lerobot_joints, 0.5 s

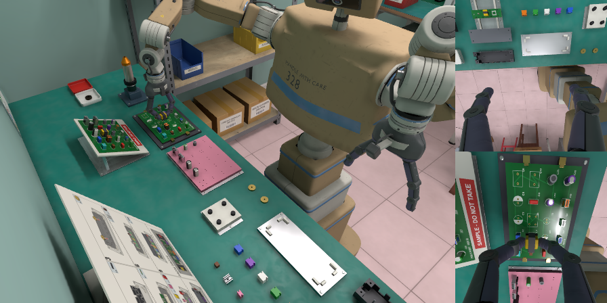R joints 118 48 -127 95 -71 16 -47, 409 -395 73, 0 1 -100, -100 -1 0, 17, tips 0 -16 146, 0 17 146. L joints 170 46 -133 123 -84 50 -120, 274 350 291, 0 0 -100, 0 -100 0, 126, tips 0 75 146, 0 -74 147. Torso joints 425. Base. Camera 785 528 787, -43 -59 -68, -81 59 0
{"right_j1.pos": 118.0, "right_j2.pos": 47.8, "right_j3.pos": -127.4, "right_j4.pos": 94.9, "right_j5.pos": -70.5, "right_j6.pos": 15.6, "right_j7.pos": -46.5, "right_grip.pos": 14, "right_thumb_x.pos": 0.0, "right_thumb_y.pos": -16.4, "right_thumb_z.pos": 145.5, "right_index_x.pos": 0.0, "right_index_y.pos": 17.3, "right_index_z.pos": 146.1, "left_j1.pos": 170.0, "left_j2.pos": 46.2, "left_j3.pos": -133.4, "left_j4.pos": 123.4, "left_j5.pos": -83.8, "left_j6.pos": 49.9, "left_j7.pos": -120.2, "left_grip.pos": 100, "left_thumb_x.pos": 0.0, "left_thumb_y.pos": 74.6, "left_thumb_z.pos": 146.0, "left_index_x.pos": 0.0, "left_index_y.pos": -74.1, "left_index_z.pos": 146.5, "t1.pos": 425.1, "forward.pos": 0.0, "left.pos": 0.0, "turn_left.pos": 0.0}

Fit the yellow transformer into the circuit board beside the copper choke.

{"right_j1.pos": 114.7, "right_j2.pos": 50.4, "right_j3.pos": -129.2, "right_j4.pos": 91.8, "right_j5.pos": -67.8, "right_j6.pos": 13.3, "right_j7.pos": -51.4, "right_grip.pos": 2, "right_thumb_x.pos": 0.0, "right_thumb_y.pos": -8.5, "right_thumb_z.pos": 142.5, "right_index_x.pos": 0.0, "right_index_y.pos": 5.2, "right_index_z.pos": 142.0, "left_j1.pos": 170.0, "left_j2.pos": 46.1, "left_j3.pos": -133.4, "left_j4.pos": 123.4, "left_j5.pos": -83.8, "left_j6.pos": 49.9, "left_j7.pos": -120.2, "left_grip.pos": 100, "left_thumb_x.pos": 0.0, "left_thumb_y.pos": 74.6, "left_thumb_z.pos": 146.0, "left_index_x.pos": 0.0, "left_index_y.pos": -74.1, "left_index_z.pos": 146.5, "t1.pos": 425.1, "forward.pos": 0.1, "left.pos": 0.2, "turn_left.pos": 0.0}
